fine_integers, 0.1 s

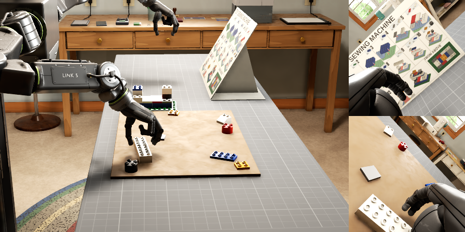R 393 -340 44, 0 0 -100, 99 13 0, 46, tips 13 10 104, 20 68 105, 5 69 105, -8 34 55, -18 33 50. L 483 339 203, 0 0 -100, -100 1 0, 44, tips 13 -11 104, 20 -67 105, 5 -67 105, -9 -34 55, -18 -32 50. Base. Camera 392 -1668 565, 6 94 -32, 100 -6 0
39262,-34013,4409,-20760,-23578,34,4635,1297,952,10449,1965,6796,10510,530,6899,10514,-842,3415,5519,-1808,3331,4952,48305,33879,20272,22126,-22260,38,4366,1320,-1095,10420,2016,-6710,10547,537,-6733,10515,-865,-3413,5533,-1790,-3243,4962,0,0,0

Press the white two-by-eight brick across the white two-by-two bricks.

39257,-33997,2949,-20771,-23583,32,3890,1297,1352,10449,1964,6296,10510,530,6399,10514,-848,3441,5514,-1773,3332,4944,48309,33873,20272,22118,-22253,45,4379,1306,-1106,10421,2012,-6745,10547,535,-6738,10511,-873,-3422,5491,-1756,-3251,4905,2,2,0
